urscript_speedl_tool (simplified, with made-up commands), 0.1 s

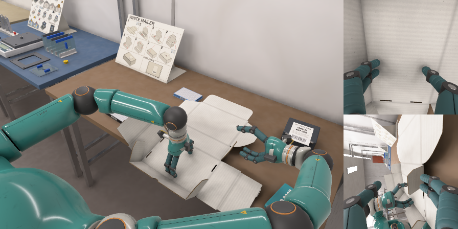R 249 593 637, -66 30 69, 30 95 -12, 83, tips 0 -51 146, 12 50 147, -12 49 147. L 44 700 640, 12 98 17, 60 -20 77, 91, tips 0 55 146, 12 -52 147, -12 -55 147. Base. Camera 1577, 1 60 80, 100 -1 0

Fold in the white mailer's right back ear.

right: speedl(in_tool([-0.009, 0.005, -0.003, 0.17, -0.01, -0.65]), a=5)
right: rq_move(68)
right: set_thumb([0.000, 0.000, 0.000])
right: set_index([0.000, 0.000, 0.000])
right: set_middle([0.000, 0.000, 0.000])
left: speedl(in_tool([-0.002, 0.008, 0.024, 0.62, -0.01, 0.03]), a=5)
left: rq_move(55)
left: set_thumb([0.000, 0.000, 0.000])
left: set_index([0.000, -0.012, -0.004])
left: set_middle([0.000, 0.000, 0.000])
set_base([0.000, 0.000, 0.00])
